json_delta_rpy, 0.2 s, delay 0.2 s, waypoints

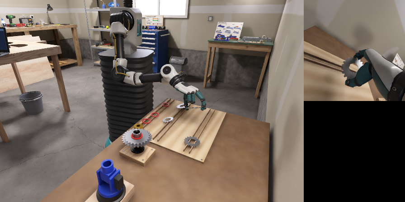R 534 -483 883, 31 -25 -91, 81 -43 40, 80, tips 16 0 124, 23 96 125, 6 94 125, -10 42 58, -21 41 52. Base. Camera 559 -1279 1300, -26 86 -44, 96 29 0

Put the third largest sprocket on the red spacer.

{"arm": {"position": {"x": -44.0, "y": -62.4, "z": 20.2}, "rotation": {"roll": 7.1, "pitch": -9.8, "yaw": -23.4}, "grip": 0.67, "thumb": {"thumb_x": 0.2, "thumb_y": 12.7, "thumb_z": 0.8}, "index": {"index_x": 0.0, "index_y": -9.0, "index_z": 1.0}, "middle": {"middle_x": 0.2, "middle_y": -3.7, "middle_z": 0.0}, "ring": {"ring_x": 0.0, "ring_y": 1.2, "ring_z": -1.1}, "little": {"little_x": -0.1, "little_y": 1.2, "little_z": -1.2}}, "base": {"forward": -0.5, "left": 0.0, "turn_left": 0.1}}
